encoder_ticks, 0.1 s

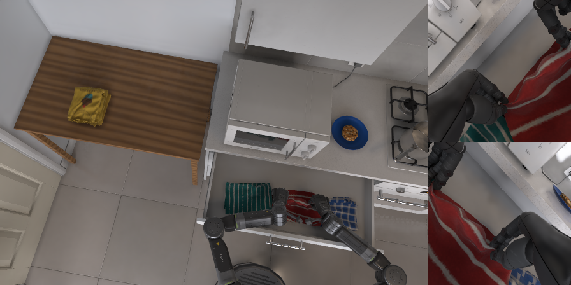R joints 99 33 -96 96 52 -55 57, 618 -75 831, 13 2 -99, 94 33 13, 0, tips 15 35 126, 25 49 125, 7 51 127, -10 43 56, -22 42 51. L joints 88 34 -82 102 41 -74 65, 601 96 831, 13 2 -99, -98 12 -13, 0, tips 15 -42 124, 23 -54 127, 4 -45 123, -13 -47 121, -27 -49 109. Torso joints 180. Base. Camera 223 432 2441, 34 4 -94, 26 -96 5
3176,2426,957,3140,2637,1417,2696,0,15,35,126,25,49,125,7,51,127,-10,43,56,-22,42,51,3054,2436,1113,3210,2512,1210,2782,0,15,-42,124,23,-54,127,4,-45,123,-13,-47,121,-27,-49,109,180,0,0,2048

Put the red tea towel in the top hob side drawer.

3183,2427,947,3143,2638,1421,2701,0,21,77,104,18,31,116,4,30,114,-11,43,56,-21,41,51,3054,2438,1114,3213,2511,1210,2784,0,20,-79,103,18,-29,114,5,-39,119,-13,-47,121,-27,-48,109,181,0,0,2048
